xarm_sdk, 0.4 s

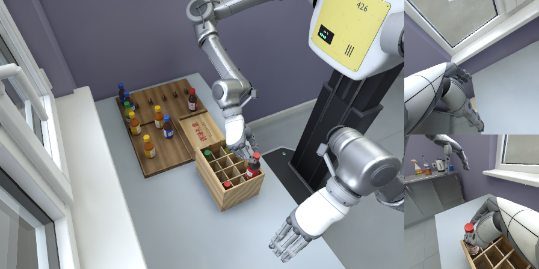R 478 133 231, -44 47 -77, 72 69 1, 8, tips 16 33 134, 16 68 135, 7 48 68, -11 47 60. L 566 411 332, 0 0 -100, -98 -17 0, 104, tips 9 10 133, 25 -112 135, 7 -113 135, -11 -113 131. Base. Camera 867 538 964, -28 -58 -76, -90 43 0
right.set_servo_cartesian([478.1, 133.5, 230.7, 179.4, -39.9, 134.1])
right.set_gripper_position(69)
right.move_thumb(15.7, 33.3, 133.9)
right.move_index(16.5, 67.5, 135.3)
right.move_middle(7.3, 48.4, 68.0)
right.move_ring(-10.6, 46.7, 60.4)
left.set_servo_cartesian([566.3, 411.3, 331.9, 179.9, -0.2, -80.0])
left.set_gripper_position(850)
left.move_thumb(8.8, 9.9, 133.1)
left.move_index(24.9, -112.5, 134.8)
left.move_middle(6.5, -112.6, 135.3)
left.move_ring(-11.4, -113.3, 131.3)
base.move(0.0, 0.0, 0.0)

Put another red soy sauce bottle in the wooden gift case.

right.set_servo_cartesian([480.1, 132.4, 170.4, 179.4, -40.5, 133.8])
right.set_gripper_position(0)
right.move_thumb(15.7, 49.3, 128.9)
right.move_index(18.9, 51.7, 130.2)
right.move_middle(7.3, 47.9, 68.4)
right.move_ring(-10.6, 46.0, 60.8)
left.set_servo_cartesian([566.2, 411.5, 331.9, 180.0, -0.1, -80.0])
